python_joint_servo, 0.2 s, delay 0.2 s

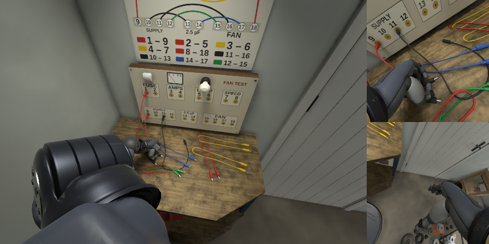R joints -9 4 -6 139 0 -101 1, 360 -193 160, -14 -6 -99, 98 10 -14, 96, tips 15 -12 123, 21 106 124, 4 106 125, -13 107 122, -28 104 102. L joints -28 16 36 101 37 -51 6, 307 505 0, 8 -20 -98, -81 -58 5, 6, tips 18 -32 106, 18 -63 108, 6 -43 74, -10 -40 66, -21 -39 60. Torso joints 815. Base. Head 49 46. Camera 103 61 728, 46 53 -72, 76 -65 0
right.servo_j([-0.163, 0.067, -0.107, 2.426, 0.001, -1.754, 0.010])
right.gripper.move(0.096)
right.move_thumb(0.015, -0.012, 0.123)
right.move_index(0.021, 0.106, 0.124)
right.move_middle(0.004, 0.106, 0.125)
right.move_ring(-0.013, 0.107, 0.122)
right.move_little(-0.028, 0.104, 0.102)
left.servo_j([-0.485, 0.286, 0.636, 1.755, 0.653, -0.895, 0.097])
left.gripper.move(0.006)
left.move_thumb(0.018, -0.032, 0.106)
left.move_index(0.018, -0.063, 0.108)
left.move_middle(0.006, -0.043, 0.074)
left.move_ring(-0.010, -0.040, 0.066)
left.move_little(-0.021, -0.039, 0.060)
torso.move(0.815)
base.move(0.000, 0.000, 0.000)
head.move(0.860, 0.799)

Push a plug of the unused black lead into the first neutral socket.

right.servo_j([-0.162, 0.067, -0.108, 2.425, 0.000, -1.755, 0.010])
left.servo_j([-0.494, 0.260, 0.639, 1.744, 0.656, -0.819, 0.067])
left.move_thumb(0.017, -0.032, 0.107)
left.move_index(0.017, -0.062, 0.108)
left.move_middle(0.006, -0.044, 0.074)
head.move(0.857, 0.798)
